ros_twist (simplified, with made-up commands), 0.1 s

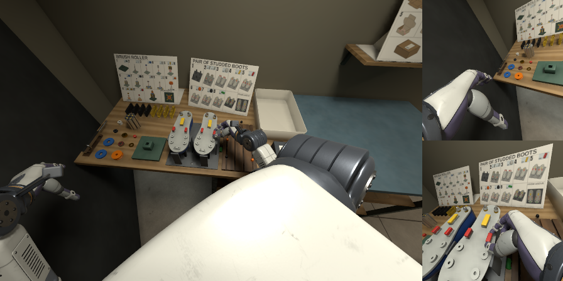R 432 -345 125, 58 50 -64, 67 -75 2, 11, tips 15 28 124, 15 63 126, 6 45 62, -10 43 56, -22 41 51. L 497 198 253, 18 -9 -98, -98 -8 -18, 96, tips 15 12 123, 21 -106 124, 4 -106 125, -13 -107 122, -28 -104 102. Base. Head -40 54. Camera 106 -46 672, 45 -37 -81, -64 -77 0

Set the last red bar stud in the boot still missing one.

right_twist: {linear: {x: 0.000, y: 0.000, z: 0.000}, angular: {x: 0.00, y: 0.00, z: 0.00}}
right_gripper: {position: 0.000}
right_thumb: {thumb_x: -0.013, thumb_y: -0.084, thumb_z: 0.020}
right_index: {index_x: -0.013, index_y: 0.072, index_z: 0.026}
right_middle: {middle_x: 0.000, middle_y: 0.000, middle_z: 0.000}
right_ring: {ring_x: 0.000, ring_y: 0.000, ring_z: 0.000}
right_little: {little_x: 0.000, little_y: 0.000, little_z: 0.000}
left_twist: {linear: {x: 0.000, y: 0.000, z: 0.000}, angular: {x: 0.00, y: 0.00, z: 0.00}}
left_gripper: {position: 0.096}
left_thumb: {thumb_x: 0.000, thumb_y: 0.000, thumb_z: 0.000}
left_index: {index_x: 0.000, index_y: 0.000, index_z: 0.000}
left_middle: {middle_x: 0.000, middle_y: 0.000, middle_z: 0.000}
left_ring: {ring_x: 0.000, ring_y: 0.000, ring_z: 0.000}
left_little: {little_x: 0.000, little_y: 0.000, little_z: 0.000}
cmd_vel: {linear: {x: 0.000, y: 0.000}, angular: {z: 0.00}}
head: {pan: 0.00, tilt: 0.00}
